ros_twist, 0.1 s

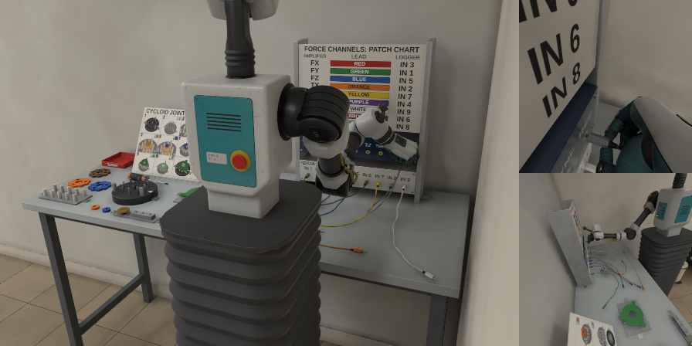R 636 -283 160, 48 1 -88, 0 -100 -1, 0, tips 16 39 106, 19 49 107, 6 45 62, -10 43 56, -22 42 51. Base. Camera -932 -481 736, 84 40 -36, 42 -91 -5

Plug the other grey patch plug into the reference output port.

twist: {linear: {x: 0.006, y: 0.001, z: -0.003}, angular: {x: 0.00, y: 0.00, z: 0.00}}
gripper: {position: 0.000}
thumb: {thumb_x: 0.000, thumb_y: 0.000, thumb_z: 0.000}
index: {index_x: 0.000, index_y: 0.000, index_z: 0.000}
middle: {middle_x: 0.000, middle_y: 0.000, middle_z: 0.000}
ring: {ring_x: 0.000, ring_y: 0.000, ring_z: 0.000}
little: {little_x: 0.000, little_y: 0.000, little_z: 0.000}
cmd_vel: {linear: {x: 0.000, y: 0.000}, angular: {z: 0.00}}
